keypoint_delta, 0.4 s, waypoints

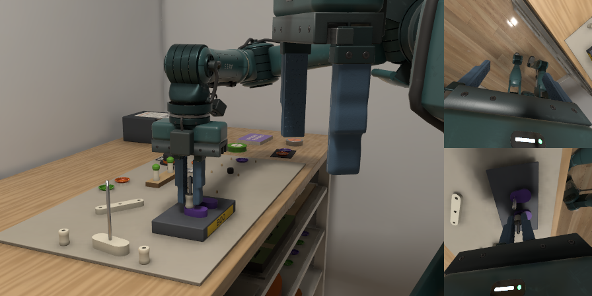R -50 256 729, -1 100 0, 96 0 -28, 15. L 73 80 367, 0 100 0, -14 0 99, 110. Base. Camera 1165, 0 24 97, 100 0 0

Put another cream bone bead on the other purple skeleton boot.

R500493500485500504514500496
